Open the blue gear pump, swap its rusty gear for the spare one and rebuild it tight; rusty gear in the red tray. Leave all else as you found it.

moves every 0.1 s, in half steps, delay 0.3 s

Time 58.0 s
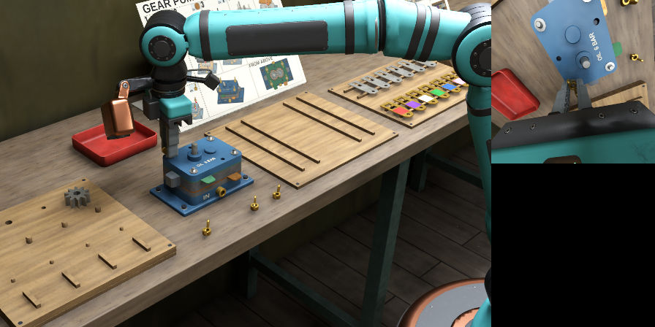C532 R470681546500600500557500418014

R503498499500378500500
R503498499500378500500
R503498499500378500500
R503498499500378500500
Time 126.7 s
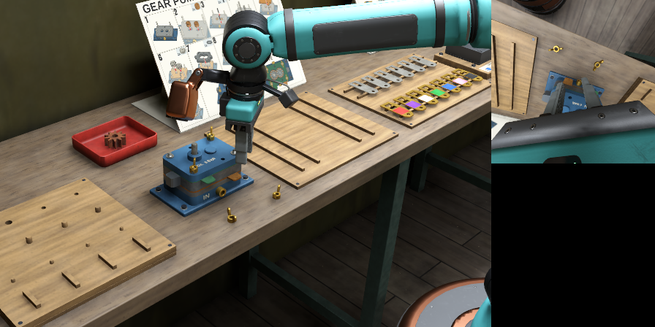C532 R506677539500600501487501401033

R558544511500364500500
R553554512500378500500
R542566508500406500500
R526558505500440500500
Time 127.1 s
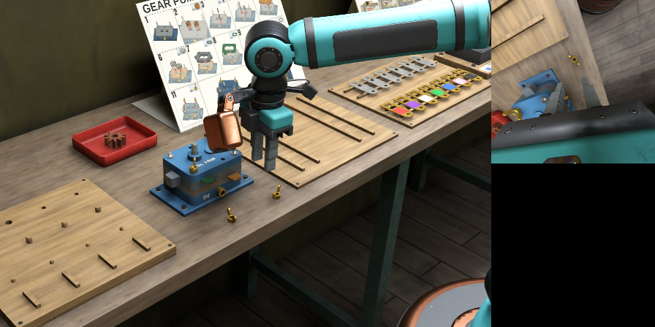C532 R516683541500600500562500422033

R514538503500470500500
hold
hold
hold
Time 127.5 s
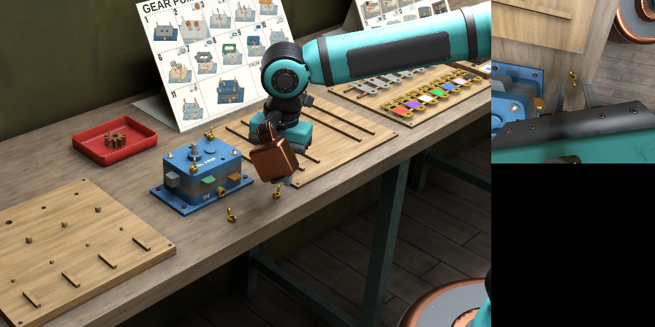C532 R522693542500600500593501464033

hold
R501512498
R501526498
R501538498
R500538500
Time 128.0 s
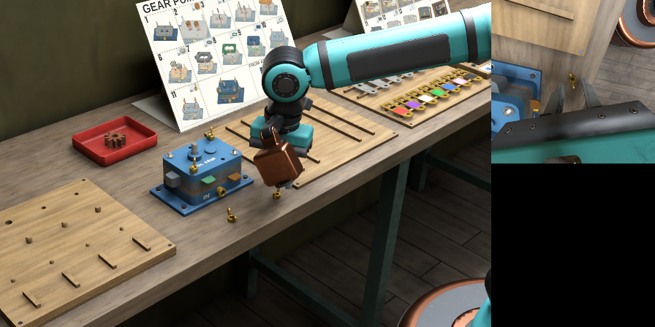C532 R522694542500600500594500466033

R500526500
R502512501500500500467
hold
R503498499
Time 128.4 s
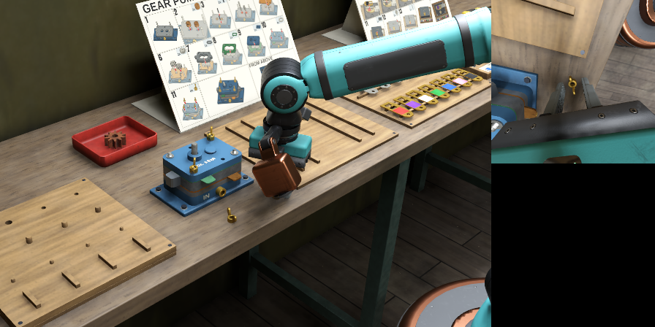C532 R522701542500600500594500466033

hold
R501494498
R500476500
R500450500500498500500
R494418504500490500500
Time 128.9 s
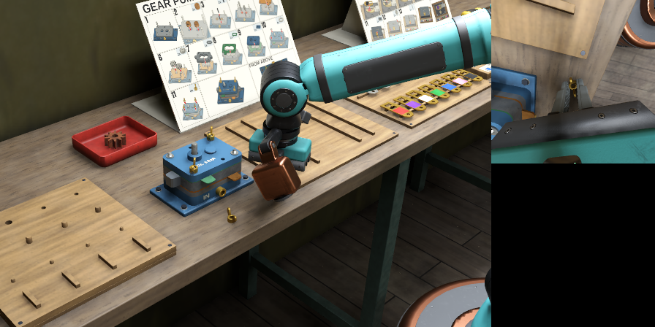C532 R522702542500600500594500466015

R485398508500480500500
R463394517500462500500
R441402524500444500500
R419424534500426500500
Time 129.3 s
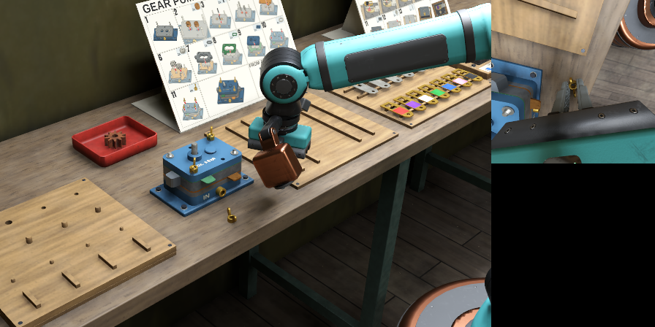C532 R521690543500600500596500471015

R408448541500414500500
R420482536500424500500
R440508526500442500500
R468516514502468501500
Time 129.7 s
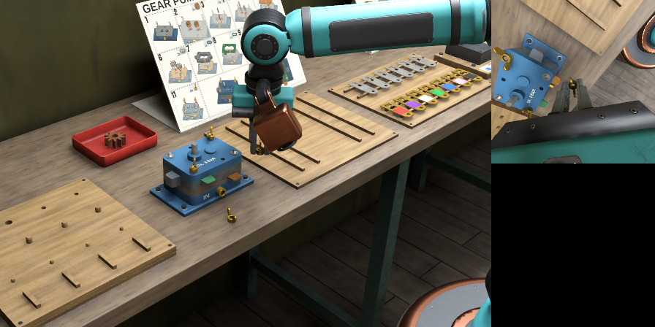C532 R511677547500600500600500503015

R487510506502484501500
R497502501
hold
hold
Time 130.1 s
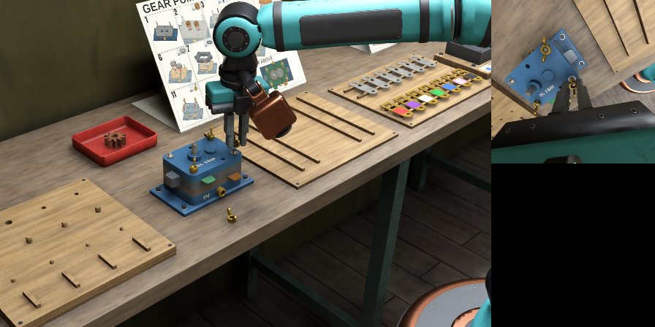C532 R501678551500600500594500534015

R503500499
R503504499
R504510499
R503514499
R502510501
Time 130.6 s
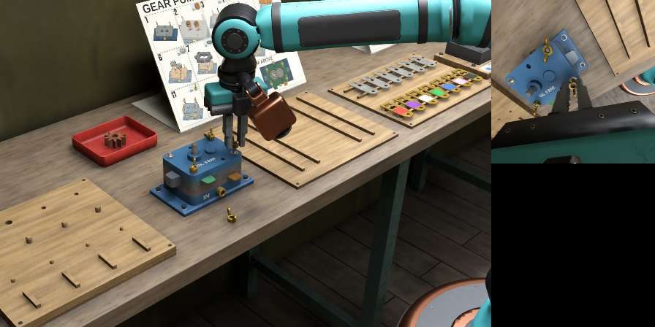C532 R501678551500600500594500535015

R502506501500508500500
R503502499500546500500
R503502499500592500500
R503502499500624500500
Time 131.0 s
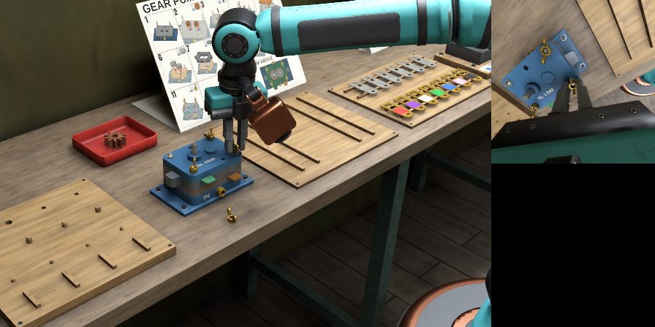C532 R501680551500600500594500534015

R503502499500638500500
R503502499500640500500
R503502499500642500500
R503502499500642500500
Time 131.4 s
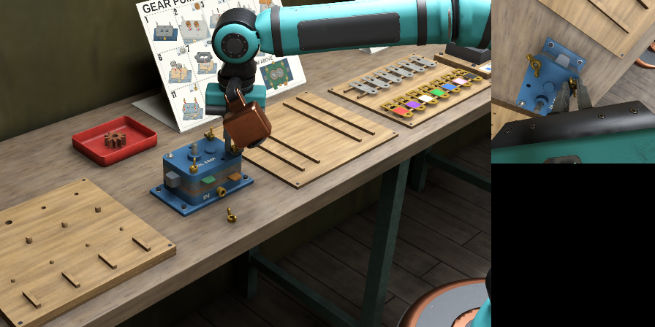C532 R501680551500600500599500484015

R504500499500636500500
R504496499500596500500
R504492499500552500500
hold
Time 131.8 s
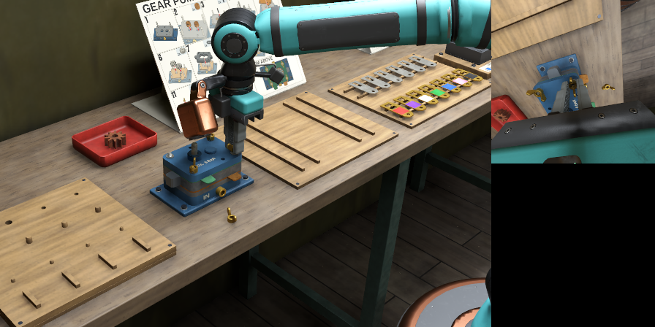C532 R501680551500600500555500417015

hold
hold
hold
R504488499500500500523
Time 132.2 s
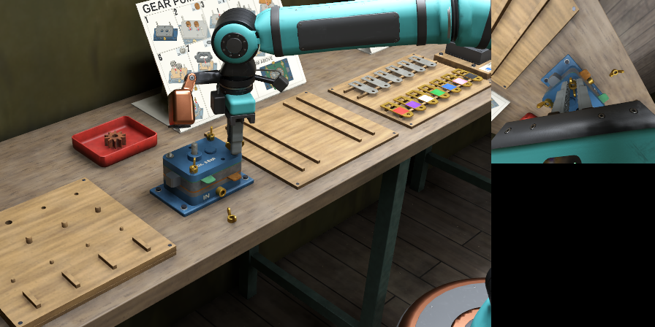C532 R501680551500600500526500403015

R505484497
R503486492
R507492485
R524496485
R543496485
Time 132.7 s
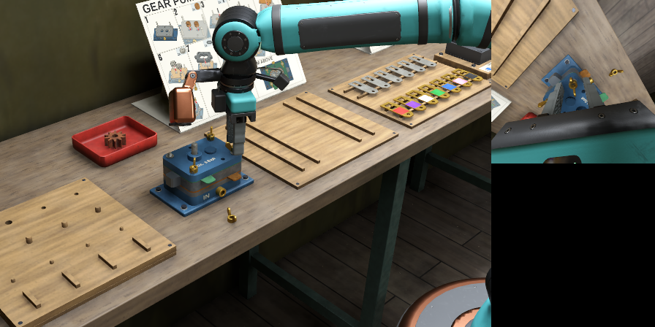C532 R501679551500600500526500403038

R544496477
R529496465
R500500458
R472500457
